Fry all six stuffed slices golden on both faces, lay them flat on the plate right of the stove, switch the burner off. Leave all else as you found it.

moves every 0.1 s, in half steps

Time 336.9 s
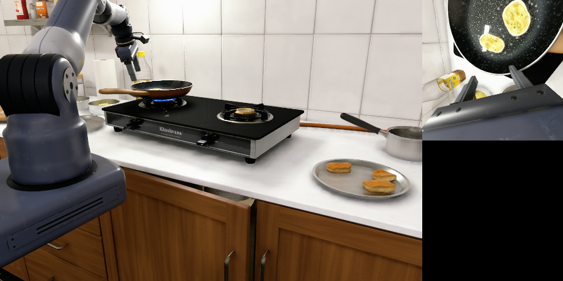C519 R425547579513594532490533406074e421479476

R438510489513586543500
R438520489511588542500
R435528490507588542500
R435532490504588543500
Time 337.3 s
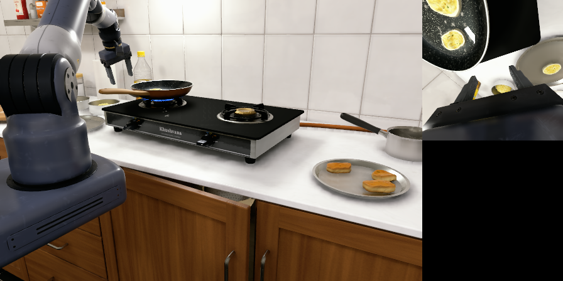C519 R410552578504594534426526438074e417477475

R436534488503586545500
R438534489499586545500
R437534491497586544500
R435536490494586545500
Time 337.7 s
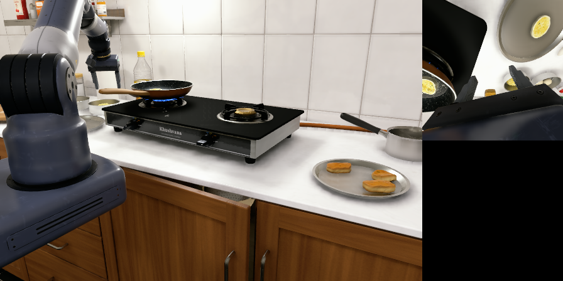C519 R396560576496594534400496498074e412479475

R436536488490588544500
R437536491489586542500
R437536491486586540500
R435534490483588541500
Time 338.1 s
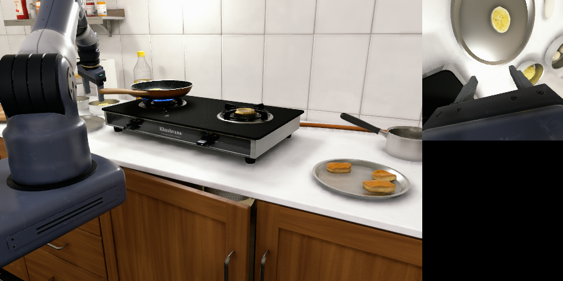C519 R382568574487594531426470560074e407484477

R437536491481586540500
R437536491479586539500
R437536491476588537500
R435534490472586535500
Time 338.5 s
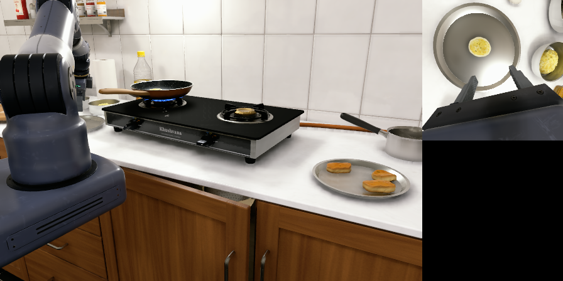C519 R367577573480594527489470595074e402492479

R438534489471584532500
R444530490474576527500
R454526493477564522500
R467518494483548516500
